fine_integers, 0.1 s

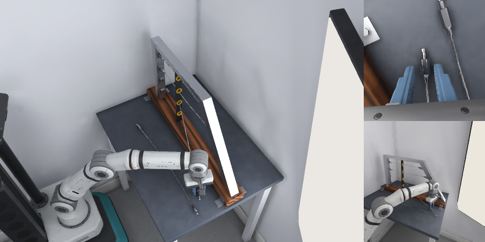R 576 -336 25, 2 -4 -100, -96 29 -3, 26. Base. Camera 194 -910 1322, 30 56 -77, 88 -48 -1
57624,-33625,2508,18638,-25191,604,2643,0,0,0

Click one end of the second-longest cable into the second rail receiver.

57636,-33629,1483,18626,-25225,579,2643,11,0,0
